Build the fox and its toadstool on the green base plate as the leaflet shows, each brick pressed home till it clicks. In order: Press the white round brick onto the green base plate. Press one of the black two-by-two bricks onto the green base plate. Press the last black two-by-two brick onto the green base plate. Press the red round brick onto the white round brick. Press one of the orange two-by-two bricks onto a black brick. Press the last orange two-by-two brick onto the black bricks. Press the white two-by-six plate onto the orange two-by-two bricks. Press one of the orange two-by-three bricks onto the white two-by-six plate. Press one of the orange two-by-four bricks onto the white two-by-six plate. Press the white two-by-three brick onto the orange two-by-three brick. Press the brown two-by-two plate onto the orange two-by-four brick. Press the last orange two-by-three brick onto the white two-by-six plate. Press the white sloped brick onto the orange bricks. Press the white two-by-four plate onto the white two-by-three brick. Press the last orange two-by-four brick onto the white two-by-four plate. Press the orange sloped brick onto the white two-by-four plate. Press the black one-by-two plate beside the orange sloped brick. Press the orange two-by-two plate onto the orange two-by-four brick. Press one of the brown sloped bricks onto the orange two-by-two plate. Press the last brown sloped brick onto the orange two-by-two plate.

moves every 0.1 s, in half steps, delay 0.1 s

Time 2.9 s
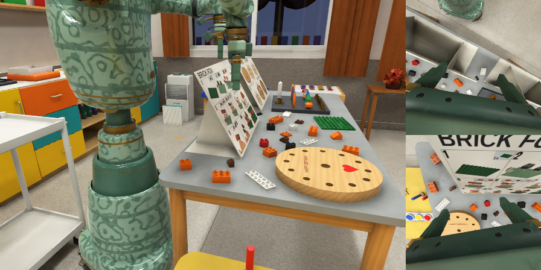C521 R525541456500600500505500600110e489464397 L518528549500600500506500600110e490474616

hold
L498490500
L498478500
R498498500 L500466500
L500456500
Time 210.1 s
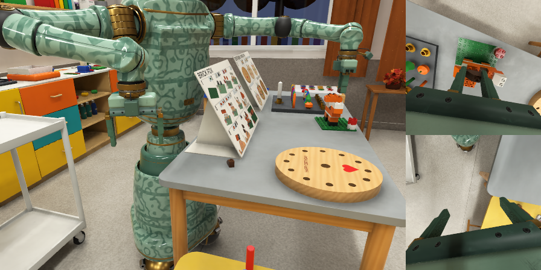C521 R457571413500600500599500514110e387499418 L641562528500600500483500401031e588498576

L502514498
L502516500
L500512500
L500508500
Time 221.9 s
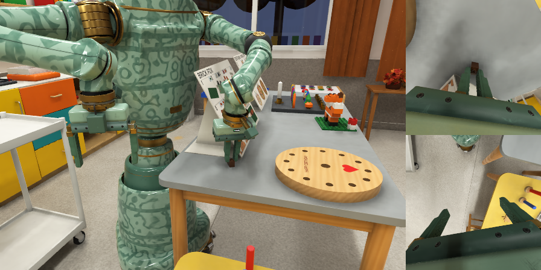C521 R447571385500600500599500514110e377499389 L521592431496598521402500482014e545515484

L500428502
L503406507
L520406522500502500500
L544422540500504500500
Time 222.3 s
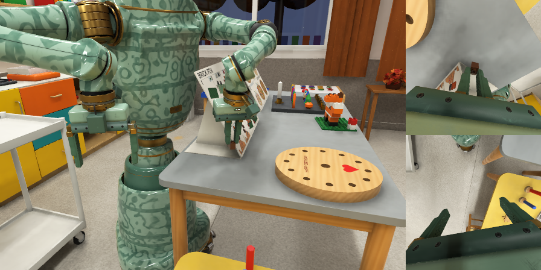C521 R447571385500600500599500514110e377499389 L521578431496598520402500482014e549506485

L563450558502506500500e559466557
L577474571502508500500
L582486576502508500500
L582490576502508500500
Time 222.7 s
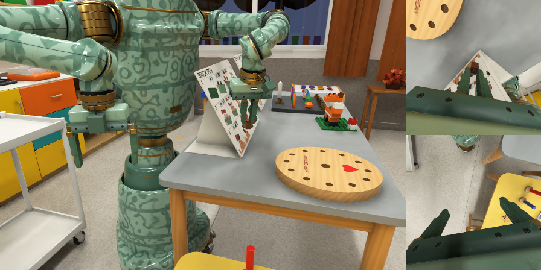C521 R447571385500600500599500514110e377499389 L535566444497598519401500487014e561497497

L582492576502508500500
L582490576502508500500
L582490578502508500500
L582490576502508500500
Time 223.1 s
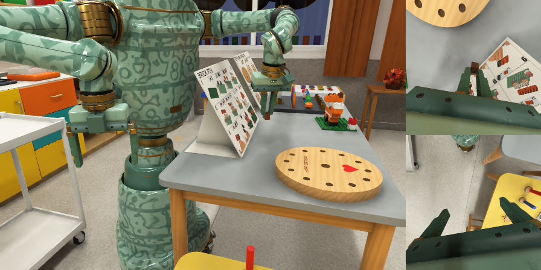C521 R447571385500600500599500514110e377499389 L553564460498598520400500493014e572493515

L582490576502508498500
L582490576502506498500
L582490576500508500500
L582490576500508500500
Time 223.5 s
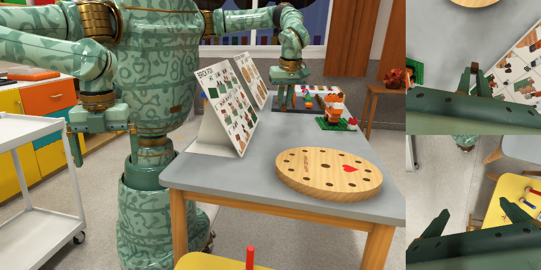C521 R447571385500600500599500514110e377499389 L570562476500598520400500498014e577489532

L582490576502508498500
L580490573502508498500
L582490574500506500500
L582490574500506500500
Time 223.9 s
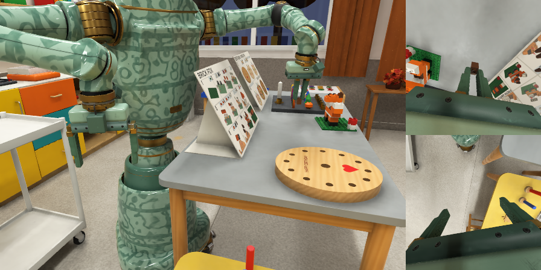C521 R447571385500600500599500514110e377499389 L588560492501598520400500504014e577486548

L582490576502508500500
L580488573502508498500
L580490573500508498500
L580490573500508498500
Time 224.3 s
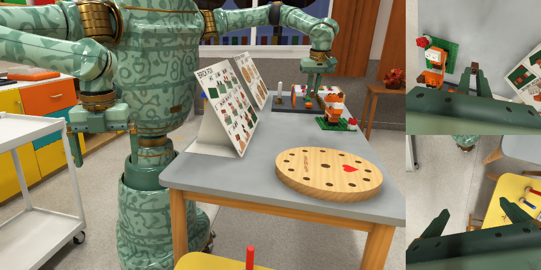C521 R447571385500600500599500514110e377499389 L605558508502598520400500510014e576485560

L580490573500508498500
L578490573500506498500
L570494563500506500500
L558500551502506500500
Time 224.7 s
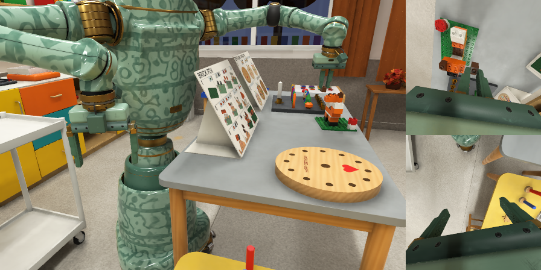C521 R447571385500600500599500514110e377499389 L622556524503598520401500515014e574486566

L536508529502504498500
L514510511
hold
hold
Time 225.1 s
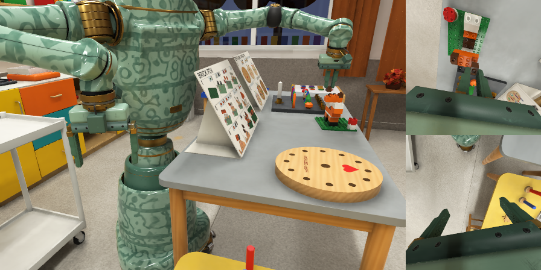C521 R447571385500600500599500514110e377499389 L629557530504598520401500517014e575487566

hold
L498504500
L498508500
L498518500
L498522500
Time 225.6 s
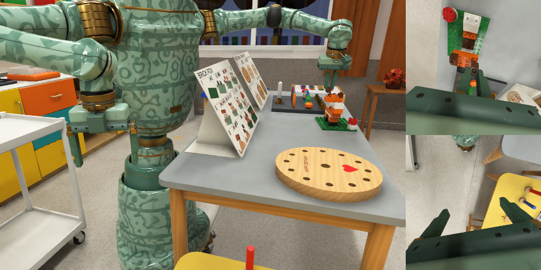C521 R447571385500600500599500514110e377499389 L628558530504598520401500517014e575488566

L498518500
L500510498
hold
L504504499
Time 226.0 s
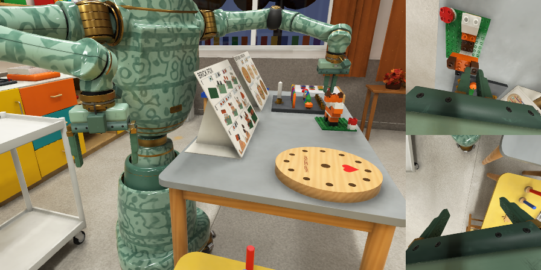C521 R447571385500600500599500514110e377499389 L628562529504598521401500517014e575489565

L504504501
L503504505
L499504506
L497504506
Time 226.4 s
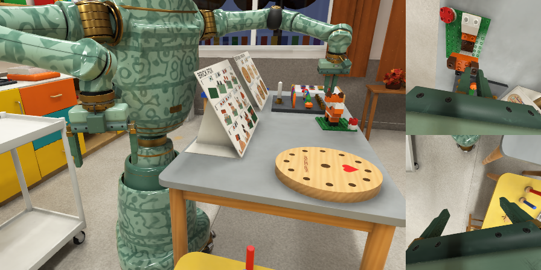C521 R447571385500600500599500514110e377499389 L629562529504598520401500517014e575489565

L497504504
L498504500
hold
L500504502
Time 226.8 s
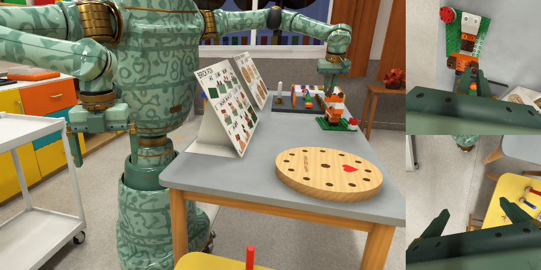C521 R447571385500600500599500514110e377499389 L628562529504598520401501517014e575489566

L500508502
L500510502500500502500
hold
hold
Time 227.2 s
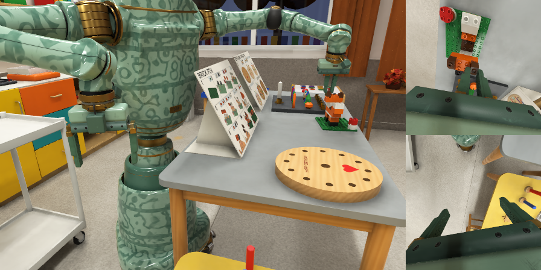C521 R447571385500600500599500514110e377499389 L628562529504598520401500517014e575489565

L502506500
L502502498
L502502500
L499502504
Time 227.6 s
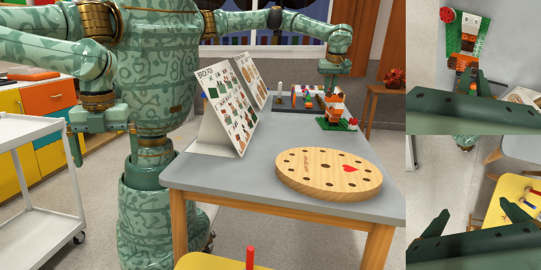C521 R447571385500600500599500514110e377499389 L629562529503598520401500517014e575489565

L497500504
L496500501
L496500497
L499502496
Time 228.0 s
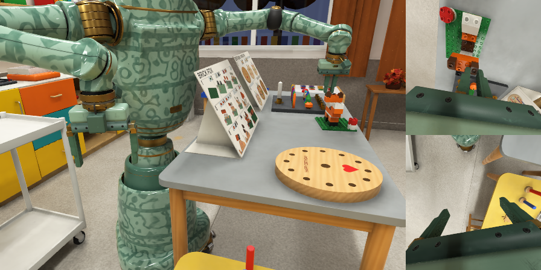C521 R447571385500600500599500514110e377499389 L628562529504598520401500517014e575489565

hold
L504502501
hold
L500502502
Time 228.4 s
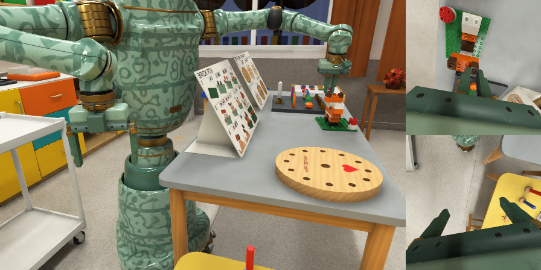C521 R447571385500600500599500514110e377499389 L629562529503598520401500517014e575489565

L498504502
L500508502
hold
hold
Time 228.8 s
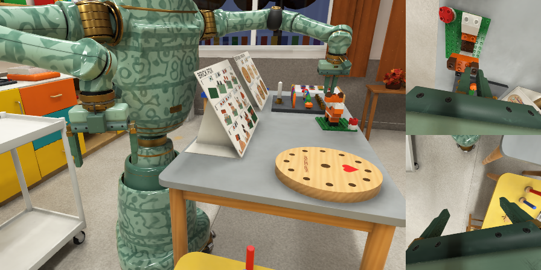C521 R447571385500600500599500514110e377499389 L629563529503598520401500517014e575490565

hold
L500500500
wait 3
L500500502500500500510
hold
hold
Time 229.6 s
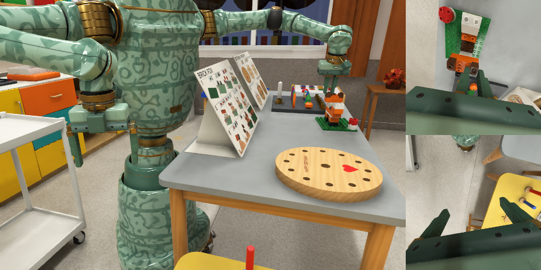C521 R447571385500600500599500514110e377499389 L629563529503598520401500517025e575490565

hold
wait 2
L500482500
L494462501498500500540
L473442503500500500540
